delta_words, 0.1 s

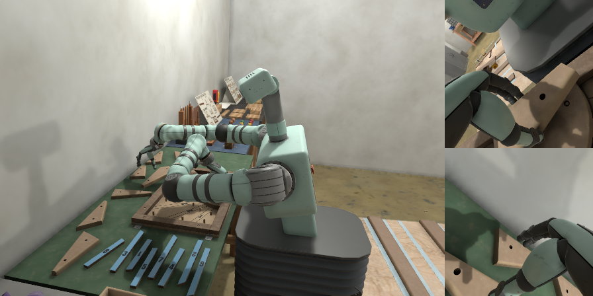R -341 572 1380, 1 100 1, -93 0 37, 77, tips 13 -6 105, 18 84 106, 4 84 105. L 6 572 1170, 0 100 1, -100 0 2, 48, tips 14 -8 105, 18 -67 105, 4 -69 105. Base. Camera 638, 1 32 95, 100 -4 0

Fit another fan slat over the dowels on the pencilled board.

R right 1 down 2 away 6 tipaway 0 open 1t500500500m500501500 L right 1 down 1 away 5 tipaway 0 close 15t501478497i499512498m500510498 B502458499
